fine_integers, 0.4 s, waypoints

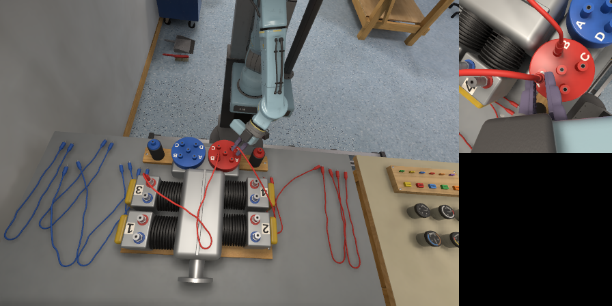R 531 -89 203, 46 -46 -76, -70 -71 0, 13. Base. Camera 901 -174 883, -47 7 -88, -4 99 10
53101,-8923,20335,25174,-10358,9311,1262,0,0,0

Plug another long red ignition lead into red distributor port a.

53396,-9373,19906,25225,-10401,9260,0,3,-10,0
